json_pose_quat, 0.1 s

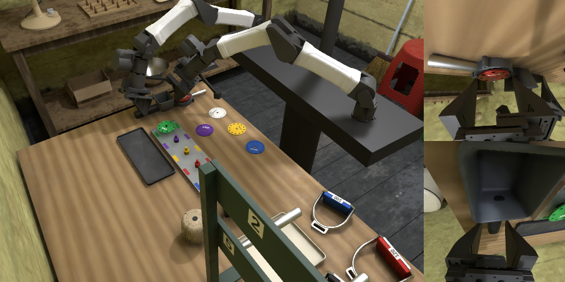R 633 -199 19, 41 21 -89, -2 98 22, 47. L 468 -200 36, 44 -52 -73, 78 62 3, 75. Camera 901 828 823, -35 -64 -68, -87 50 -3
{"right": {"position": [0.633, -0.199, 0.019], "rotation": [0.208, 0.012, 0.972, 0.110], "gripper": 0.047}, "left": {"position": [0.468, -0.200, 0.036], "rotation": [0.337, 0.409, 0.835, -0.147], "gripper": 0.075}}

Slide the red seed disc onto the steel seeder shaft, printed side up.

{"right": {"rotation": [0.209, 0.012, 0.972, 0.110], "gripper": 0.050}, "left": {"position": [0.465, -0.197, 0.045], "rotation": [0.332, 0.410, 0.837, -0.144]}}
